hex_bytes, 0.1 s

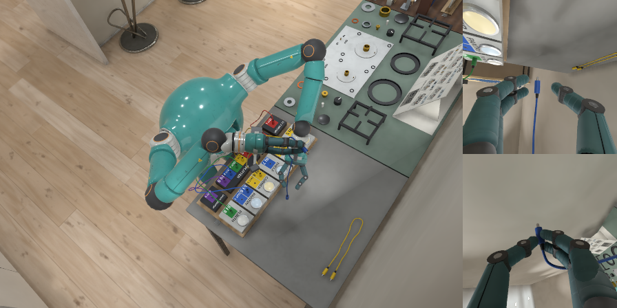R 70 857 479, 99 11 -9, -7 95 31, 3, tips 0 -10 144, 12 8 146, -12 10 146. L 66 1346 573, -23 54 -81, 96 0 -27, 35, tips 0 27 145, 12 -25 147, -12 -26 147. Base. Camera 1475, -12 87 48, 99 13 0

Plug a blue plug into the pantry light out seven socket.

800800800800800800FFF800800800800800800800800800800800800800800800B7A800800800800800800800800800800800800
